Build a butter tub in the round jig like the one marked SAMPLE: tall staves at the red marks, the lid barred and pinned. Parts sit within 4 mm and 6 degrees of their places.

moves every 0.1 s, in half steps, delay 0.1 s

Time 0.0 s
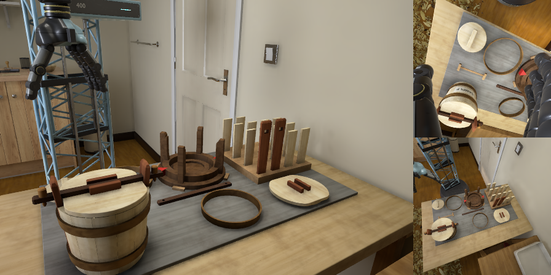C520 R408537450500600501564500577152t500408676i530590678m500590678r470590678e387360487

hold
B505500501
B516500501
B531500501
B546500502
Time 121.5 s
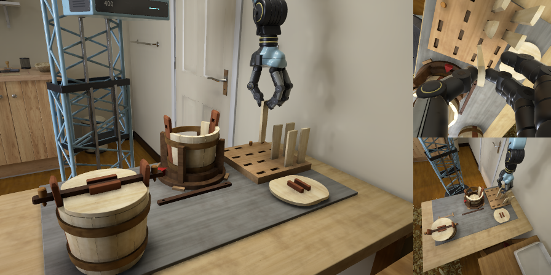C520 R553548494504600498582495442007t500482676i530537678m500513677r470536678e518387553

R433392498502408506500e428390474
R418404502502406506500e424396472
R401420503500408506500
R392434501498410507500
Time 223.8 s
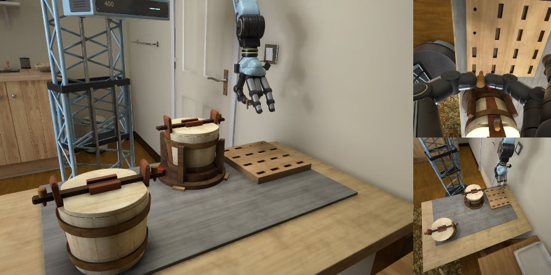C520 R541561522503600496549495413009t500481657i530600674m500513660r470603673e515408602

R396476419499500504500e516486446
R394480419t500506497i500498501e519494441
R394484419e521500434
R394484418e522508430
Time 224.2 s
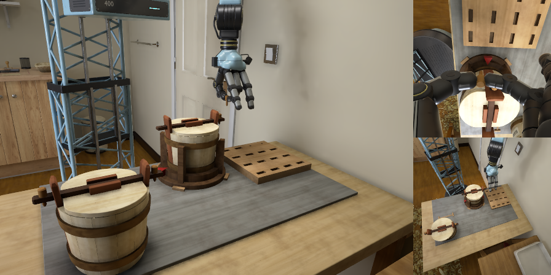C520 R523555508502600496550495413009t500481657i530596676m500513660r470608671e518404590

R394484418e522512423
R394484419e521516419
R394484419e521518413
R396484419e517522406
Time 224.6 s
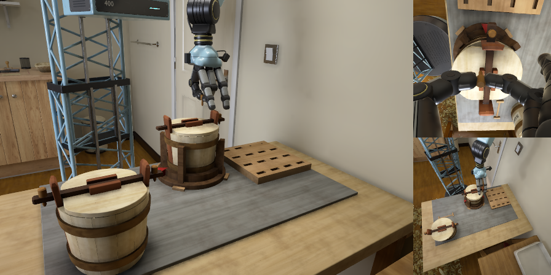C520 R498551489502600496550495413008t500481657i530595676m500513660r470608671e523405574

R396484419501502502500e515522398
R397490421e512528393
R400498424e509534390
R416520436499500502500e506550403
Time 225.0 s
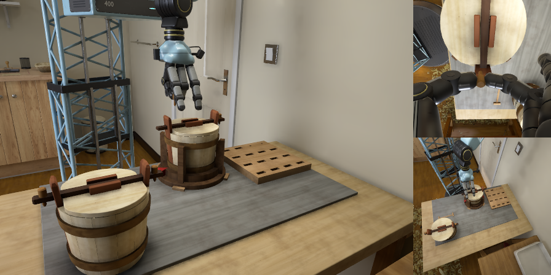C520 R477548473502600496549496413008t500481657i530595676m500513660r470608671e526410553

R443546458e507560428
R471556479e507560457
R490548493t500505498e505548480
R498530499t500506498e502530493
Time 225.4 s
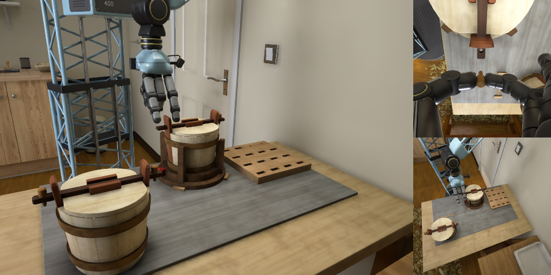C520 R464556463501600496549496413008t500481657i530595677m500513660r470608671e527421537

R500514500t500505498m500489494e502512501
Rt500503499i500499500m500493496e501502502
Rt500502500i500500499m500494497
Ri500502499r500501499
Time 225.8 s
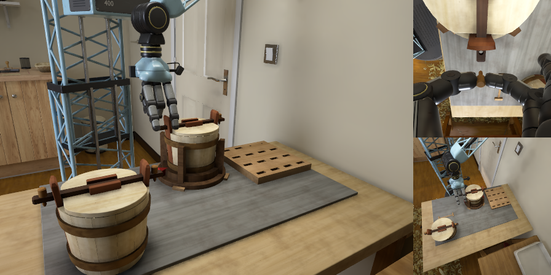C520 R464560463501600496549496413009t500481657i530594677m500513661r470608671e528425536

R505500503502500499500i500503499
R515502508i500503499
R524504512504500499500
R530506517
